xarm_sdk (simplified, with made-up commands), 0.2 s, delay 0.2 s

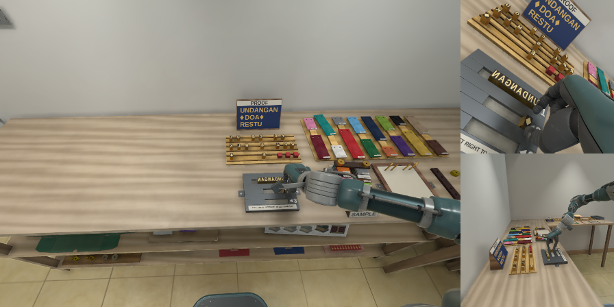R 454 -220 49, 4 1 -100, 100 0 4, 12, tips 15 29 124, 15 66 125, 7 45 63, -10 42 56, -22 41 51. Base. Camera 128 -9 651, 62 -3 -78, -5 -100 0
arm.set_servo_cartesian([454.3, -219.6, 48.6, 177.9, -0.7, 90.0])
arm.set_gripper_position(103)
arm.move_thumb(15.3, 28.9, 124.1)
arm.move_index(15.3, 66.0, 125.4)
arm.move_middle(6.7, 45.1, 62.7)
arm.move_ring(-9.9, 42.2, 56.4)
arm.move_little(-21.8, 41.3, 51.0)
base.move(0.0, 0.0, 0.0)

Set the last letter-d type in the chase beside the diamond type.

arm.set_servo_cartesian([510.7, -222.8, 65.9, 178.4, -0.3, 90.0])
arm.set_gripper_position(113)
arm.move_thumb(15.3, 26.9, 124.1)
arm.move_index(15.3, 66.7, 125.5)
arm.move_middle(6.7, 42.0, 71.1)
arm.move_ring(-9.9, 40.2, 62.4)
arm.move_little(-21.8, 39.3, 56.0)
